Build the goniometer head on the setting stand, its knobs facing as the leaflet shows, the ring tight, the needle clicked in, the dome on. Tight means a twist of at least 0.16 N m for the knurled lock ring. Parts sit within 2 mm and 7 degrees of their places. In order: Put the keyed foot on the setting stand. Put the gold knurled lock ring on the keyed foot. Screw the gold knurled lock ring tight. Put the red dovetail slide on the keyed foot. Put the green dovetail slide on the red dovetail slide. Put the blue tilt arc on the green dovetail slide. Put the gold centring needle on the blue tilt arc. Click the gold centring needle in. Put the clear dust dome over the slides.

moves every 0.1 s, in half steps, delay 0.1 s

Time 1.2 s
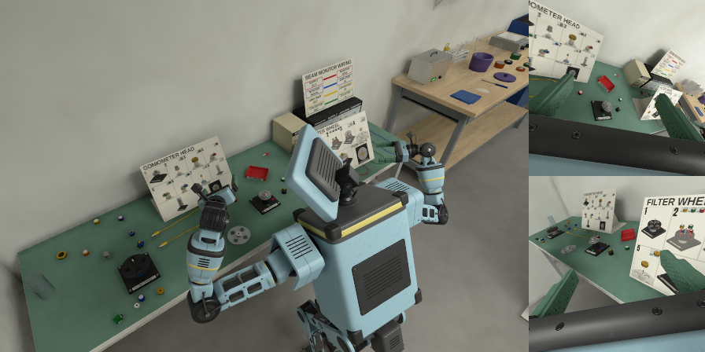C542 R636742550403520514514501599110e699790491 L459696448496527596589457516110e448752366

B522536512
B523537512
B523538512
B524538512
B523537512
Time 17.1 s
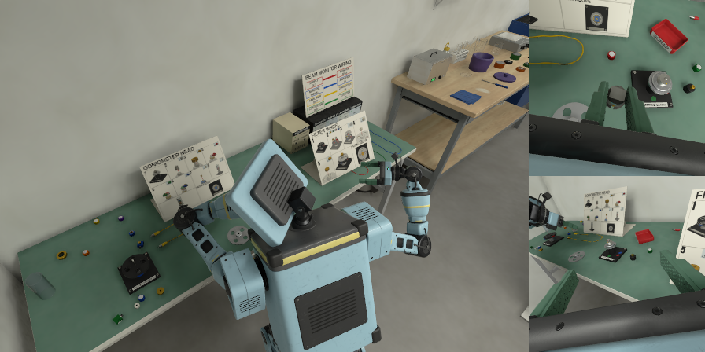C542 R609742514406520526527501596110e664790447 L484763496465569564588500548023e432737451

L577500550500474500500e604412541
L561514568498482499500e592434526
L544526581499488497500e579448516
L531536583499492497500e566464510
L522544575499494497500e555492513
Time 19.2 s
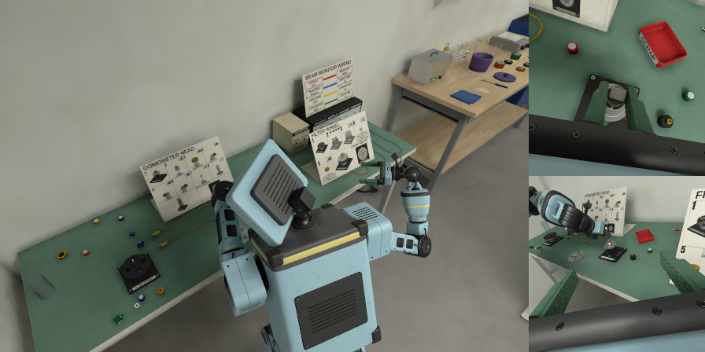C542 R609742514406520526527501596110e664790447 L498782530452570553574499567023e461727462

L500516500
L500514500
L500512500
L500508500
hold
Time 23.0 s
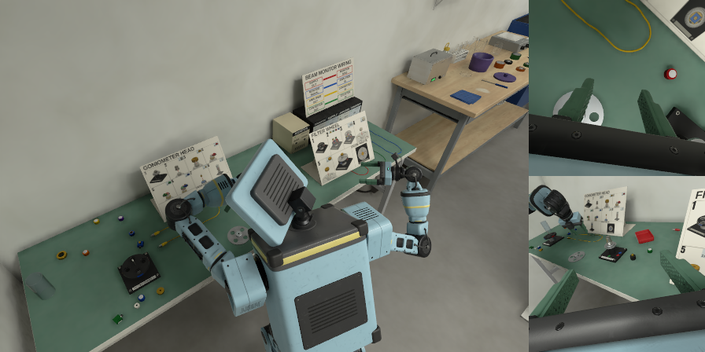C542 R609742514406520526527501596110e664790447 L456781497461590518541499591060e419728438

L457510471496486495500
L476504485
L493502496500498500500
hold
hold
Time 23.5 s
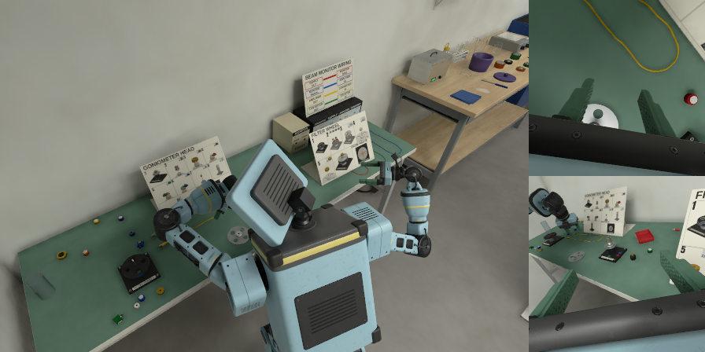C542 R609742514406520526527501596110e664790447 L446783490463592512530500595060e412730429

hold
B502502501
B504506503
B507510505
B510514507
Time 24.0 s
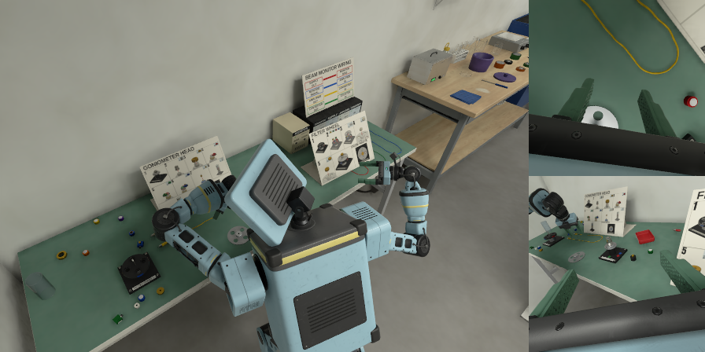C542 R606742515405520526526501596110e661790449 L443783490463592512530500595060e409730429

B513518509
B516522511
L498500499 B518525512
B520528514
B522531515
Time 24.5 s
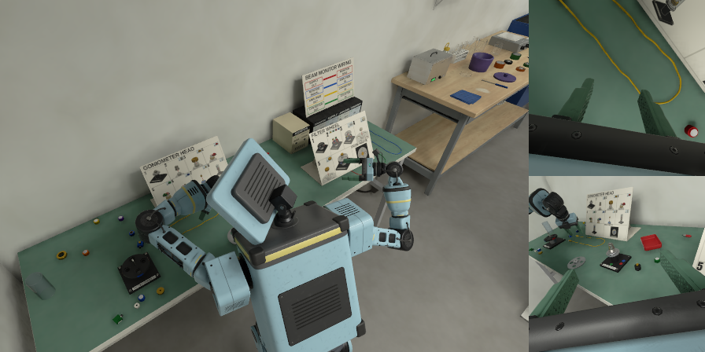C542 R585742522404520521522501598110e643790458 L423783489463592510526500597060e392730427

B523533516
B524535517
B525537518
B526538519
B527538519
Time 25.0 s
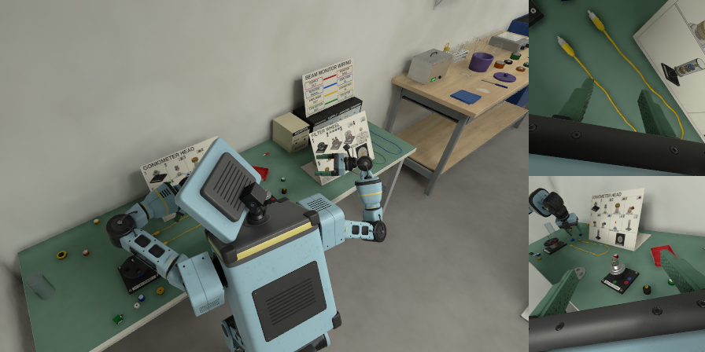C542 R553742529403520515516501599110e615790469 L394783485462592508519500598060e367730421

B527538519
B526538519
B526537518
B525536518
B524534517
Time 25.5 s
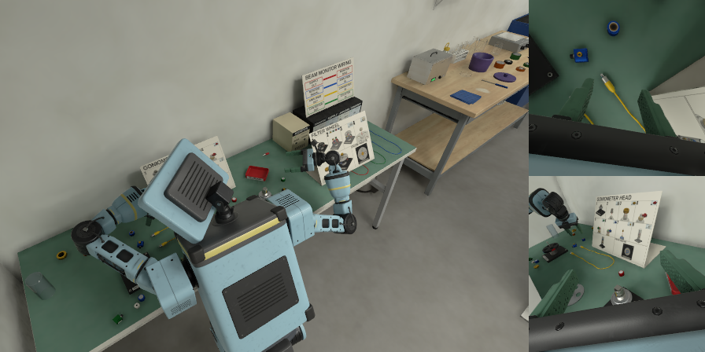C542 R522742534402520509509501600110e591790477 L366783480462592505513500599060e345730415

B522531515
B520529514
B518527513
B516523511
B514519509
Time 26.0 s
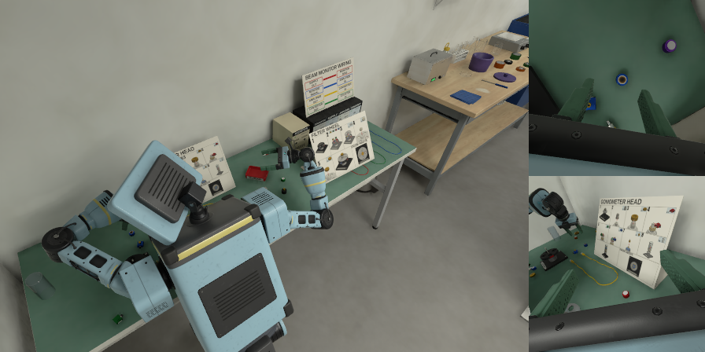C542 R492742537402520503503501600110e562790485 L339783474462592503507500600060e321730407

B511515508
B508512506
B505508504
B503503502
hold
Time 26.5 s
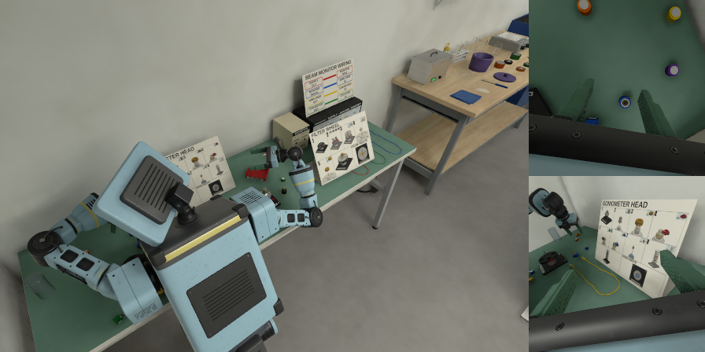C542 R482742537402520501501501600110e553790487 L331783471462592502505500600060e314730404

hold
hold
hold
hold
hold
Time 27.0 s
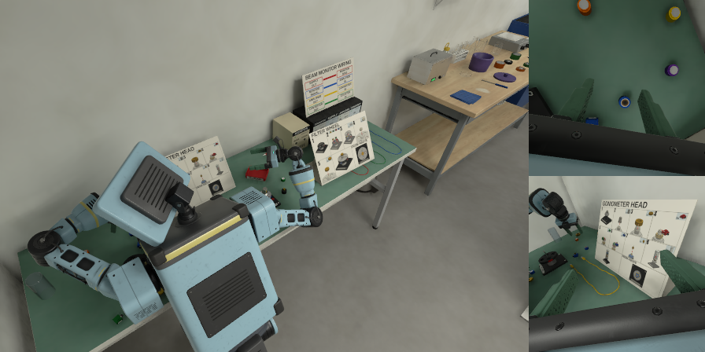C542 R483742538402520501501501600110e553790487 L332783471461592502505500600060e314730404

hold
hold
L471504489500492496500
L439508477500486488500
L417512468501482484500
L406512466502478482500
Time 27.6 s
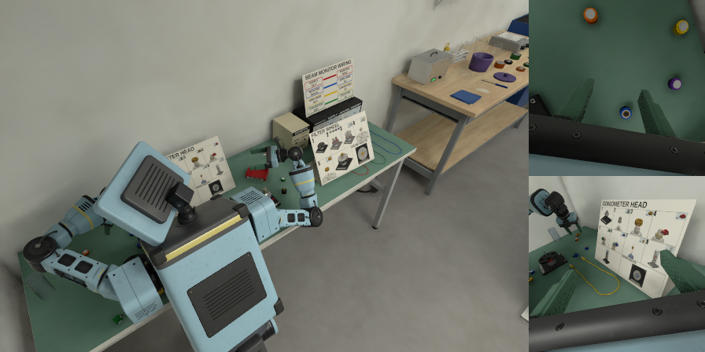C542 R483742538402520501501501600110e553790487 L323784468467594500498500600060e312732399

L403512466502476482500
L402512465502476482500e489512449
L402512465503476483500e493508458
L402512465503476483500
L403512466503476483500
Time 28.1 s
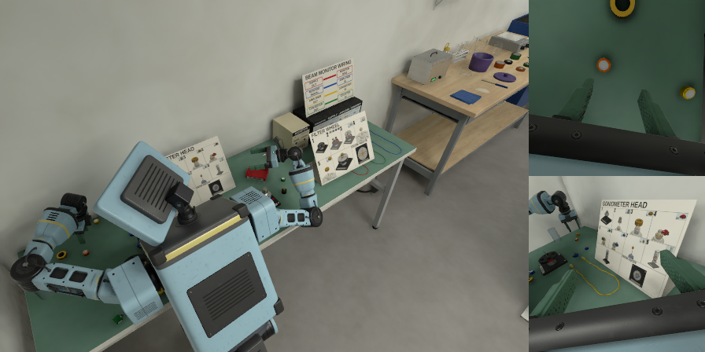C542 R483742538402520501501501600110e553790487 L293788457486599496473500596060e308737383

L402512468505476484500
L407522469507478485500
L416534472506480487500
L443546482505486491500
L474548493
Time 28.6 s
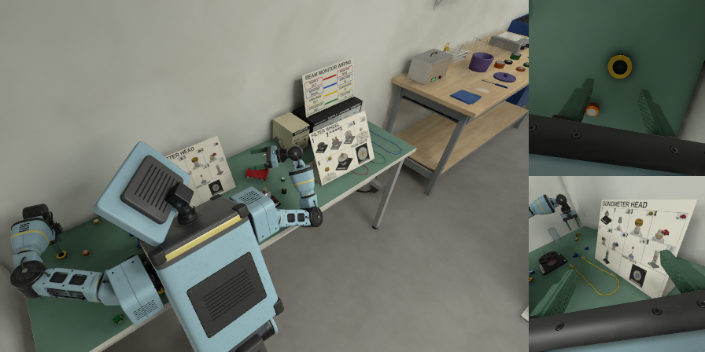C542 R483742538402520501501501600110e553790487 L271796449500600500455500589060e308742382

L492532498500498500500
hold
L500500500
hold
L500504500
L500522500
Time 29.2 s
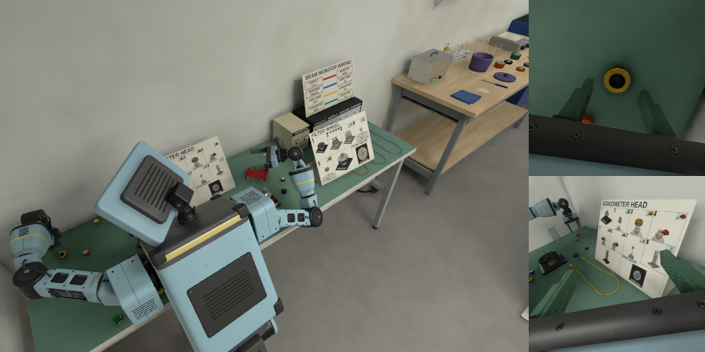C542 R483742538402520501501501600110e553790487 L270800448500600500454500589060e308744382

L500542500
L500546500
L500536500
L500520500
hold
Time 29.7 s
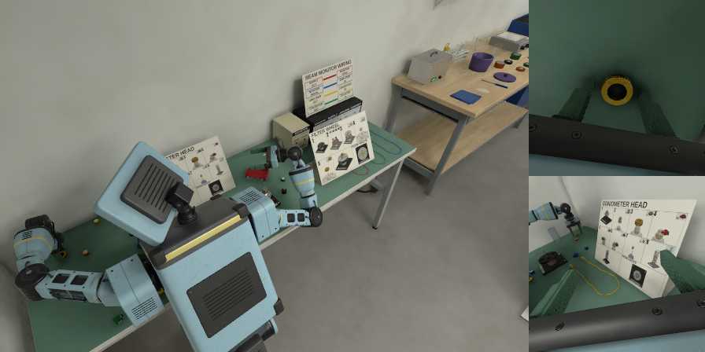C542 R483742538402520501501501600110e553790487 L270809448500600500454501589060e308747382

hold
L500500500502500501467
hold
L500500500500500500500
hold
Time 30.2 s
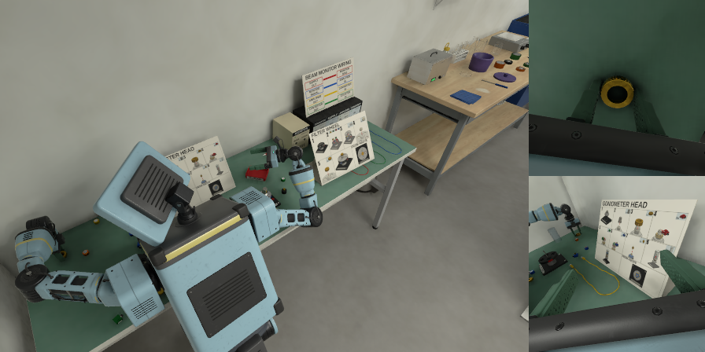C542 R483742538402520501501501600110e553790487 L270810448500600500454500589040e308747382

hold
hold
L500466500e500482496
L505430496e499466490
L529416483500506500500
L557424469498510499500
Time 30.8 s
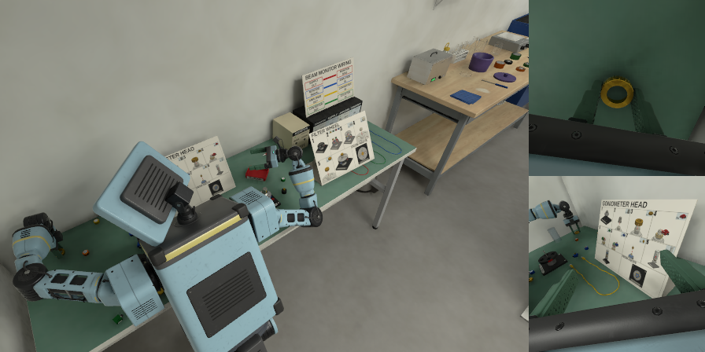C542 R483742538402520501501501600110e553790487 L270802448500600500454499589040e308744381

L572428460498512499500
L576434457501514498500
L565446463501512498500
L547460473498508499500
L526478485
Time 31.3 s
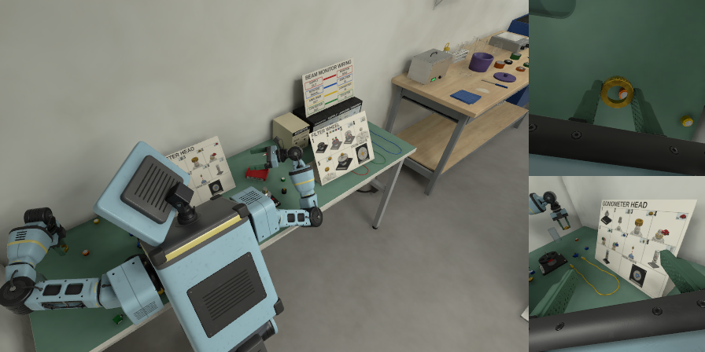C542 R483742538402520501501501600110e553790487 L289783438499600501465499594040e309738364

L508494495498502499500
hold
hold
hold
B500499500
B499497499
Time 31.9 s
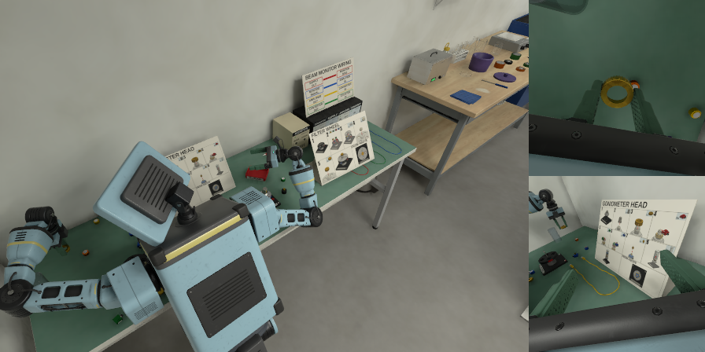C542 R483742538402520501501501600110e553790487 L291781437500600500466500594040e309738363

L502500501 B498495499
B498492498
B498490498
B497488497
B497487497
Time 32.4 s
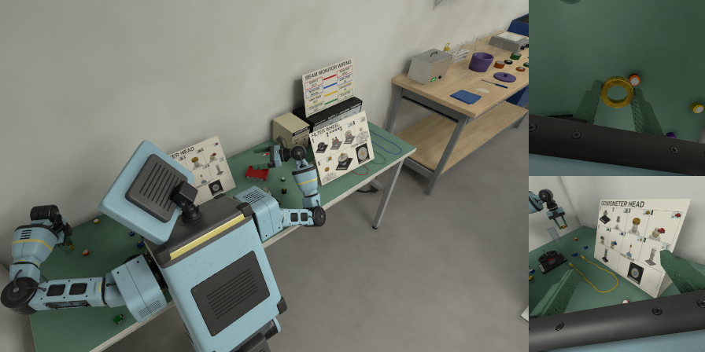C542 R488742539402520502502501600110e558790488 L295781440500600500467500594040e313738366

B496485496
B495483496
B495480495
B495478495
B494477494
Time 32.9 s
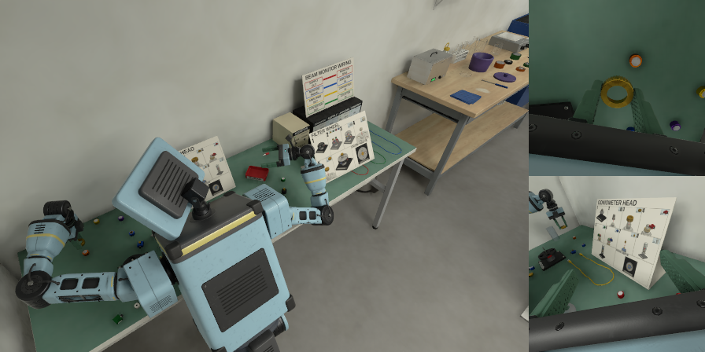C542 R499742542402520503504501600110e567790490 L304781446500600500469500595040e320738371

B493475494
B493473494
B493472494
B493471493
B492469492
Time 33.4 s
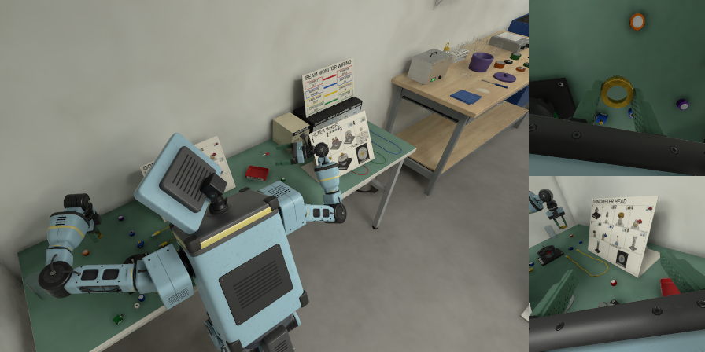C542 R518742547402520506506501600110e586790493 L321781456500600500471500596040e336738381

B492468492
B491467492
B491466492
B491464491
B491463491
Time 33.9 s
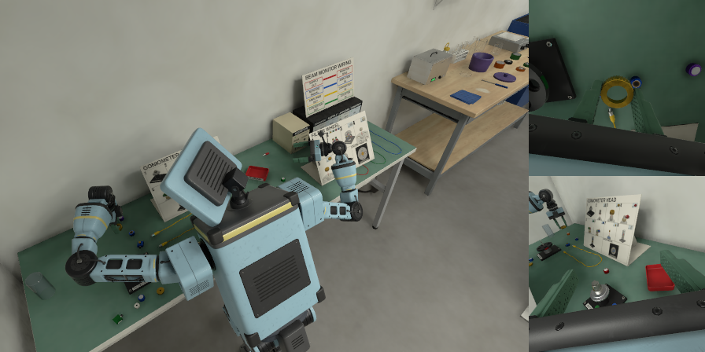C542 R538742551402520509509501600110e602790495 L339781466500600500474500597040e349738390

B490463491
B490462491
B490461491
B490461491
B489460491
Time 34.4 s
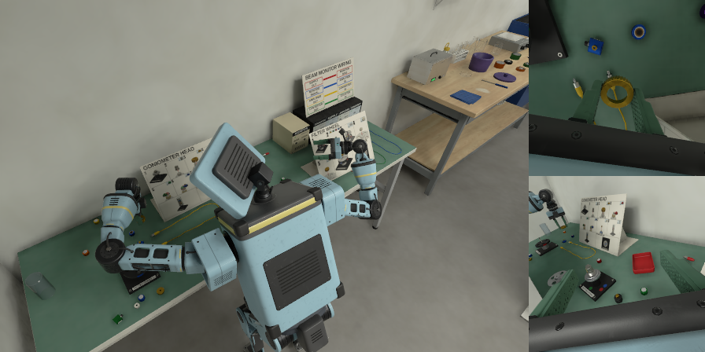C542 R566742557403520512513501599110e630790499 L364781479500600500478500597040e373738404

B489460490
B490460490
B490461490
B490460491
B490460491
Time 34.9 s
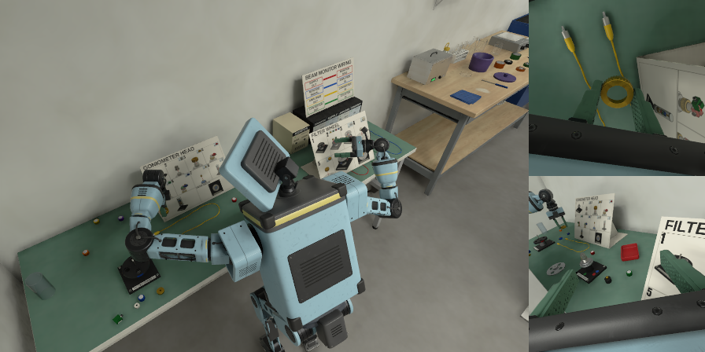C542 R593742561403520516517501599110e655790500 L388781491500600500481500598040e394738415

B489460491
B489461490
B490461490
B490462491
B491463492
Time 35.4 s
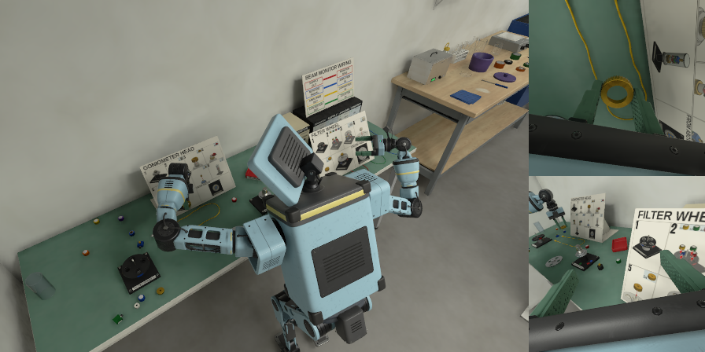C542 R617742564404520519520501598110e674790501 L409781500500600500484500599040e412738424

B491464491
B491465491
B491466492
B491467492
B491468492
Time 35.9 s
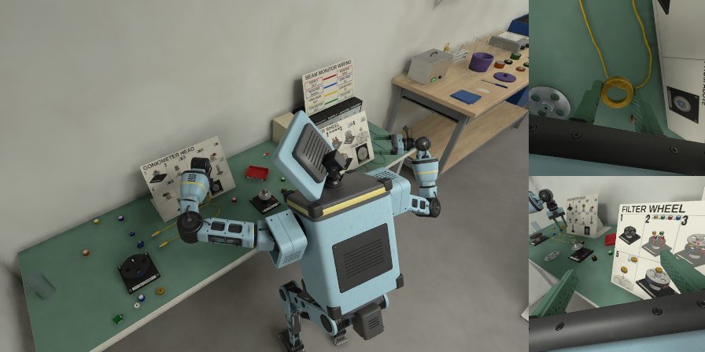C542 R643742566405520523523501597110e700790501 L433781510500600500488500599040e435738434

B492469493
B493471493
B493473493
B494475494
B494476495
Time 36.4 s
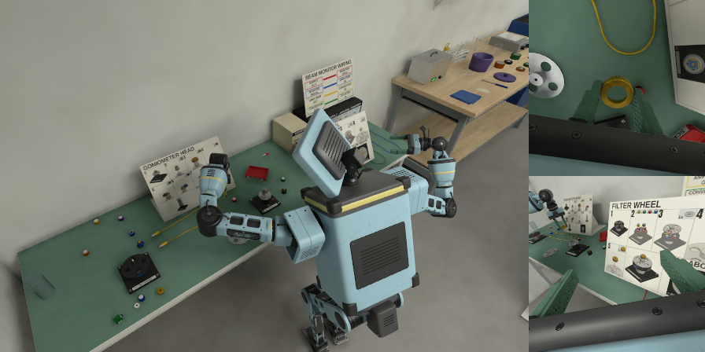C542 R661743567405520525526501597110e715790501 L450781516500600500490500600040e448738439

B494477495
B495479495
B495481495
B495483496
B496486497
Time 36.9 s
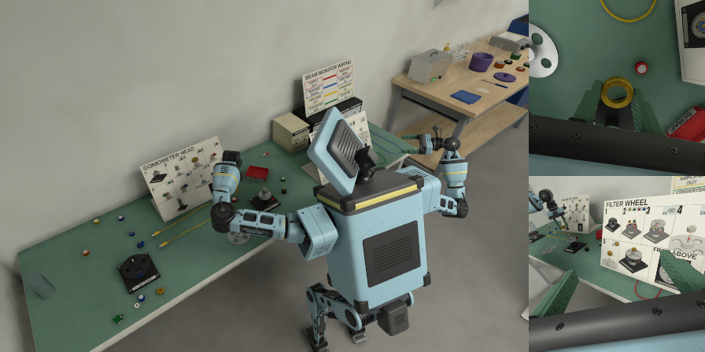C542 R676742567406520527527501596110e730790500 L464781521500600500492500600040e462738445

B497488497
B498489497
B498491498
B498494499
B499496499
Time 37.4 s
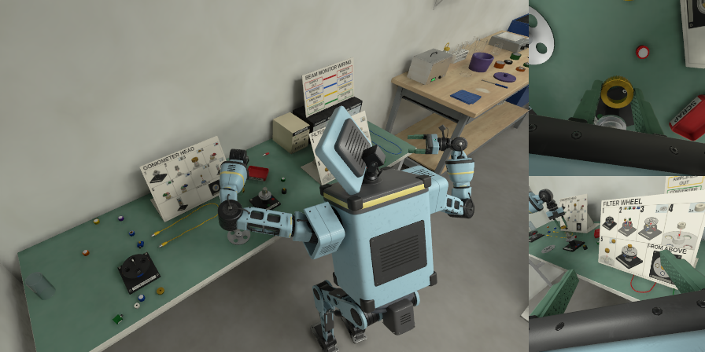C542 R683743568406520528528501596110e736790500 L470781522500600500493500600040e468738447

hold
hold
hold
hold
hold
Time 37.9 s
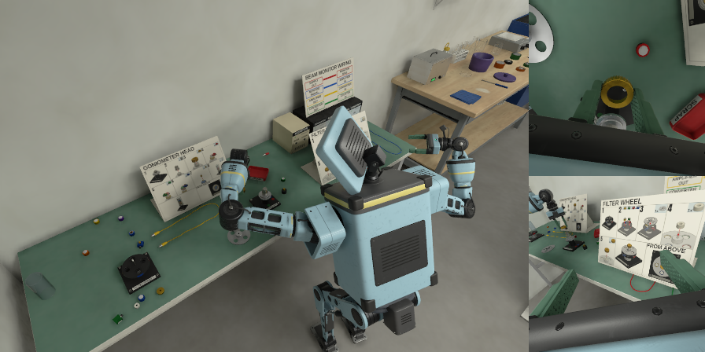C542 R683742567406520528528501596110e737790500 L471781523500600500493500600040e468738447

hold
L504498500500502500500
L529486506500512500500
L560474513500522500500
L583464518500530500500
L594462518500534500500
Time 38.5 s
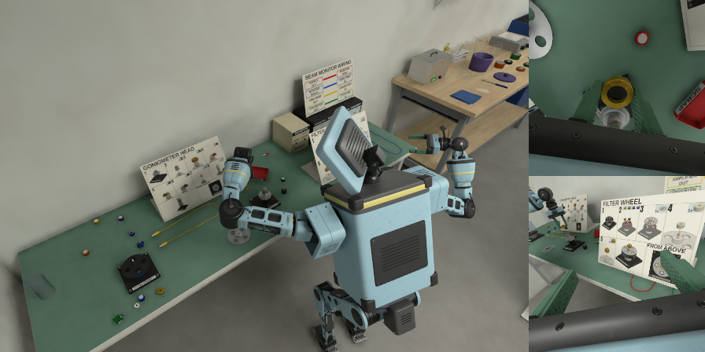C542 R683742567406520528528501596110e737790500 L479777525499600500505500600040e469736451

L594474518500536500500
L584492516498532499500e513484541
L550514510499520497500
L520530503
L502530501
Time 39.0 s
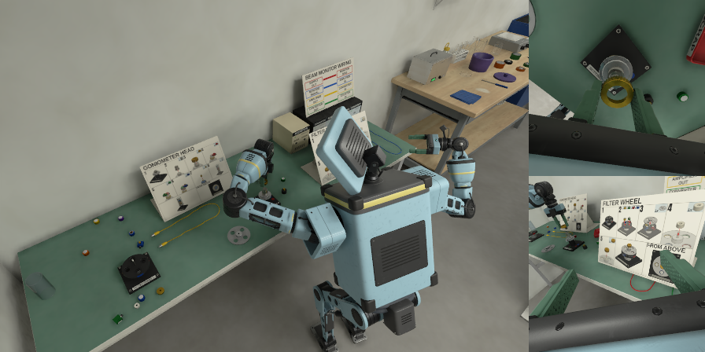C542 R683743568406520528528501596110e737790500 L499775529500600500531500595040e471734459

L500518500500500500500
L502508501
hold
hold
hold
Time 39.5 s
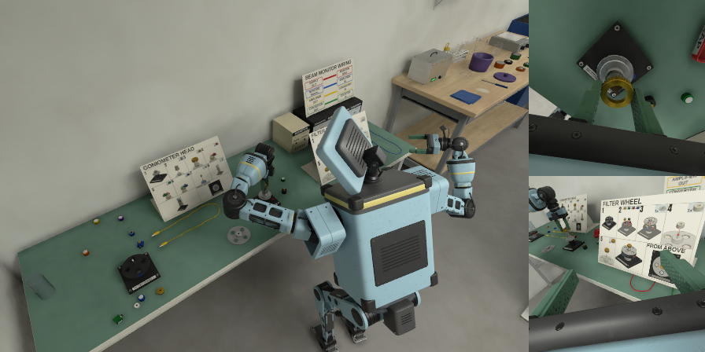C542 R683742567406520528528501596110e737790500 L500779529500600500531500595040e471735459

L501502498
L500506496
L500508496
L500510496
L501510498
L500510500
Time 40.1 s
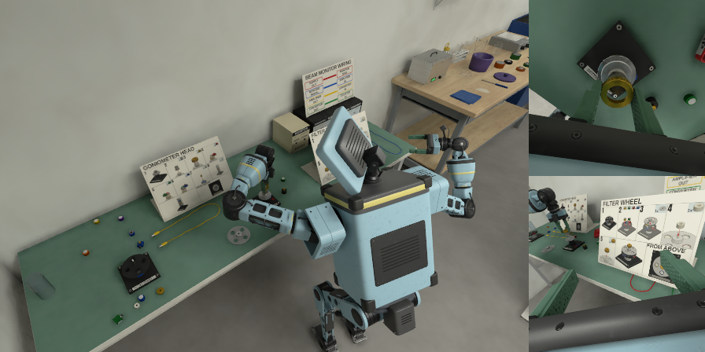C542 R683742567406520528528501596110e737790500 L500781528500600500531500595040e470736458

L500510500
L500512500
L500512500
L500510500
L500510500
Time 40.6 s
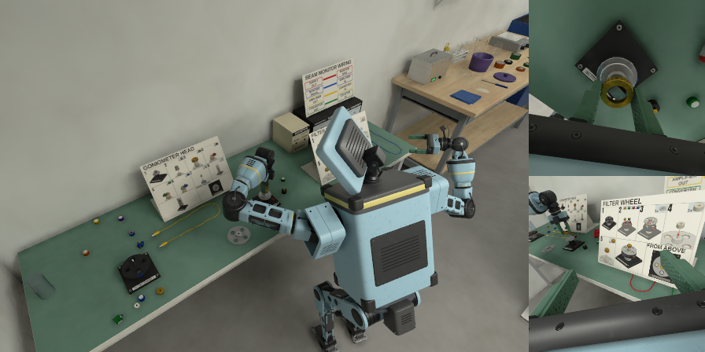C542 R683742567406520528528501596110e737790500 L500784528500600500531500595040e470738458

L500510500
L500510500
L500510500
L500510500
L500510500
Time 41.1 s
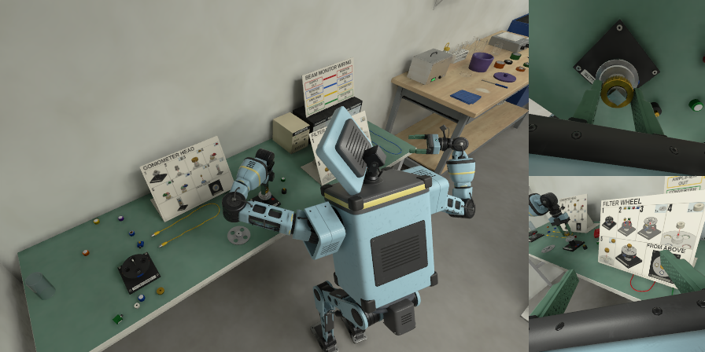C542 R683742567406520528528501596110e737790500 L500787528500600500531500595040e470739458

L500512500
L500512500
L500508500
L500502500
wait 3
L500500500500508500500
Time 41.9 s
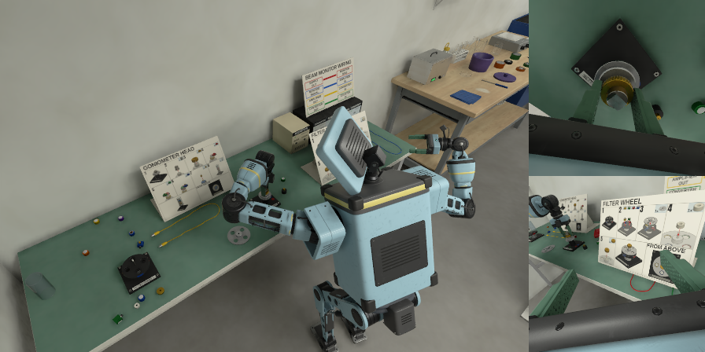C542 R683742567406520528528501596110e737790500 L500789528500600500531500595040e470740458

L500500500500542500500
L500500500500580500500
L499500502500598500500e500500500
L499500502500602500500
L499500502500602500500
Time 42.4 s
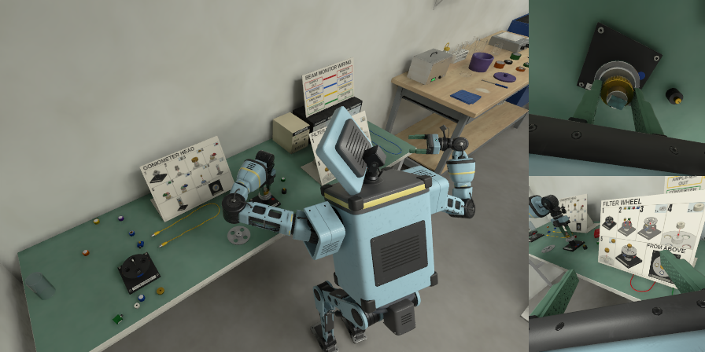C542 R683742567406520528528501596110e737790500 L500789528500600500579500561040e470740458

L501500503500600500500e500496500
L501500503500600500500
L501500503500600500500
L501500503500600500500
L501500503500602500500
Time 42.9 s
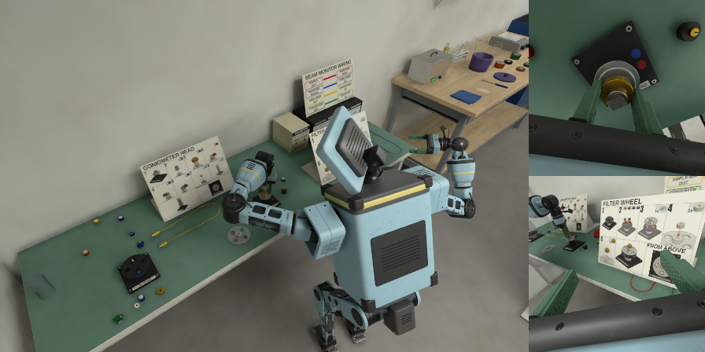C542 R683742567406520528528501596110e737790500 L499789528500600500598500480040e470740458

L503500502500602500500e501498503
L503500502501602498500
L503500502499602497500
L503500502500602500500
L503500502500602500500e501500503
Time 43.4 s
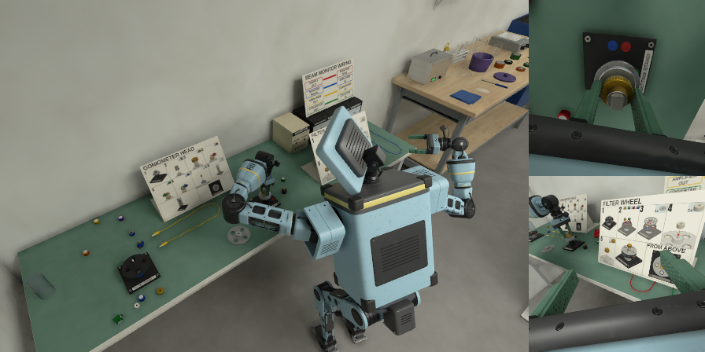C542 R683742567406520528528501596110e737790500 L499789528500600500531500405040e470741458

L504500500498602499500
L504500500498602499500
L504500500498602499500e500496500
L504500500498600499500
L503500499498600499500
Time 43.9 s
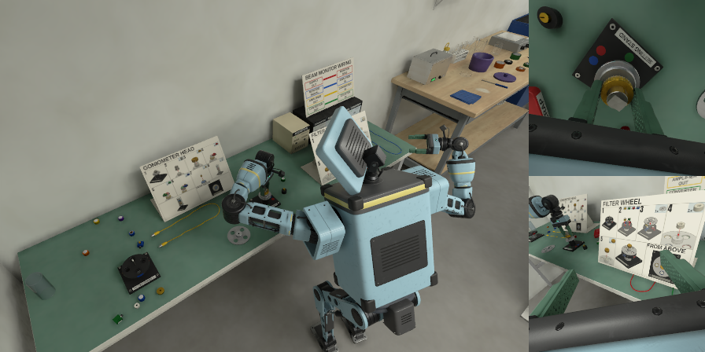C542 R683742567406520528528501596110e737790500 L499789529499600500440500420040e470741458

L503500499498602499500
L503500499498602499500
L503500499500600500500e500498500
L503500499500594500500
L503500499500558500500
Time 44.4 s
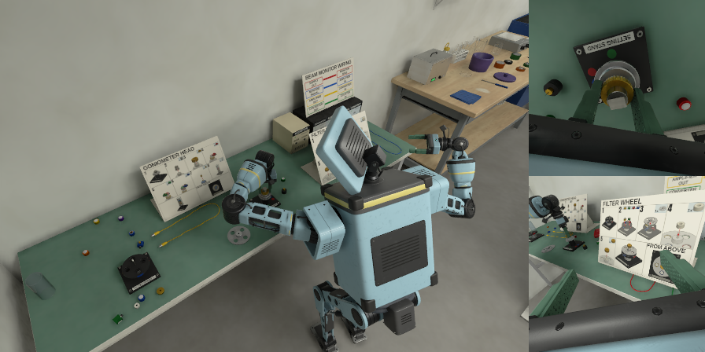C542 R683742567406520528528501596110e737790500 L499789529500600500400500494040e470742458

L501500498500520500500
hold
hold
L501500498500500500510
hold
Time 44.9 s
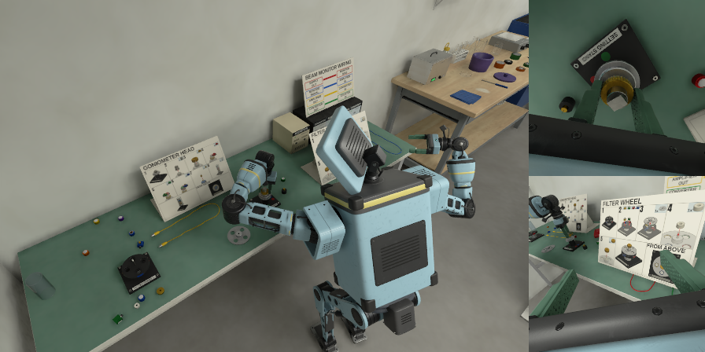C542 R683742568406520528528501596110e737790500 L500789529500600500402500520040e470742458

hold
hold
L500500500500492500500
L500500500500454500500
L500500500500412500500
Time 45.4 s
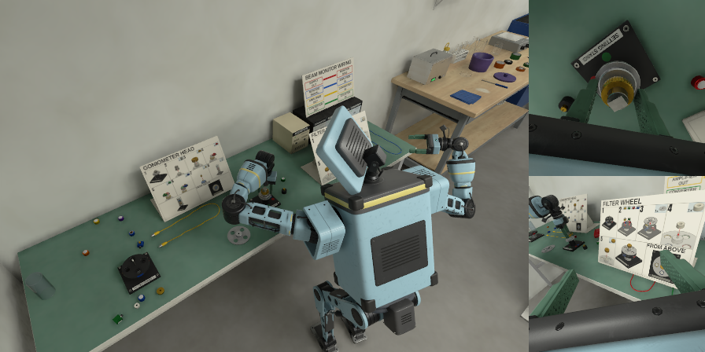C542 R683742567406520528528501596110e737790500 L500789528500600500400500505050e470742458

L500500500500396500500e500494500
L500500500500392500500
L500500500500390500500
L500500500500390500500
L500500500500390500500e500496500
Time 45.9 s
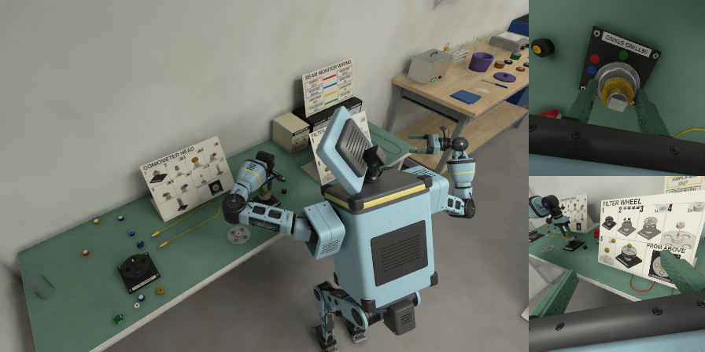C542 R683742567406520528528501596110e737790500 L500789528500600500443500418050e470742458

L500500500500390500500
L500500500500390500500
L500500500500392500500e500498500
L500500500500392500500
L500500500500390500500
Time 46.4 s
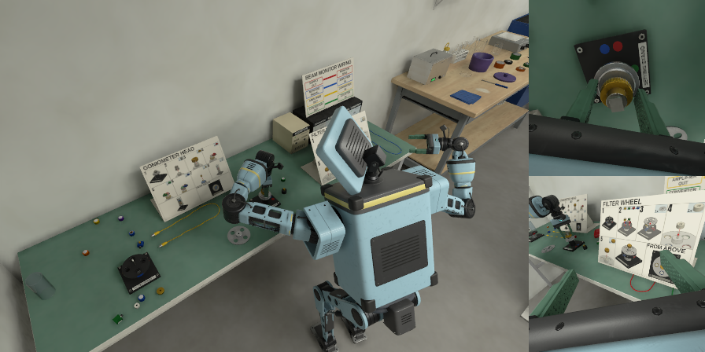C542 R683742567406520528528501596110e737790500 L500789529500600499532500405050e470741459

L500502500500390500500e499494497
L500500500502390501500
L500498500502390501500
L500500500500392500500
L500500500500390500500e500496500
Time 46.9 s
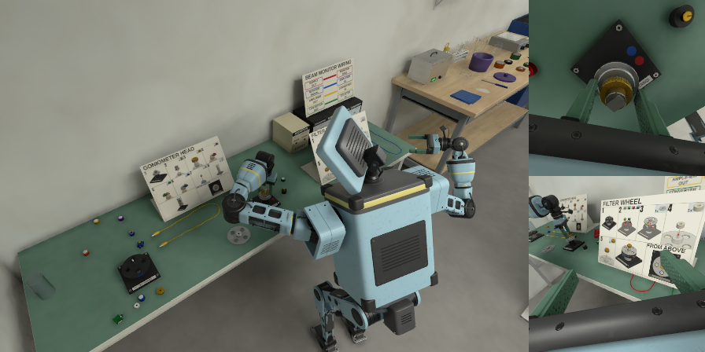C542 R683742567406520528528501596110e737790500 L500789528500600500600500490050e470741458

L500500500500392500500
L500500500500390500500
L500500500500390500500
L500500500500392500500e499492497
L500500500500392500500
